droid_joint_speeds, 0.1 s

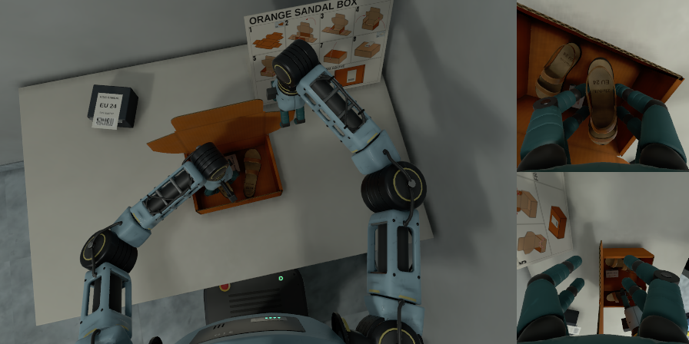R joints 85 21 -71 60 77 -101 -149, 596 -153 264, 0 0 -100, -99 -11 0, 56, tips 19 -36 131, 19 36 132, -19 37 131, -19 -36 131. L joints 51 17 -63 87 51 -99 -5, 468 48 95, -1 1 -100, -46 89 1, 29, tips 19 21 130, 19 -25 131, -19 -26 131, -19 26 130. Torso joints 721. Base. Camera 251 -38 1118, 22 -3 -98, -13 -99 0

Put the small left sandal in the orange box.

[0.00, 0.01, 0.00, -0.01, 0.00, 0.00, -0.01, 0.50, 0.000, 0.000, 0.000, 0.000, 0.000, 0.000, 0.000, 0.000, 0.000, 0.000, 0.000, 0.000, -0.18, -0.12, -0.12, -0.40, -0.16, 0.38, -0.13, 0.87, 0.000, 0.000, 0.000, 0.000, 0.000, 0.000, 0.000, 0.000, 0.000, 0.000, 0.000, 0.000, 0.000, 0.000, 0.000, 0.00]
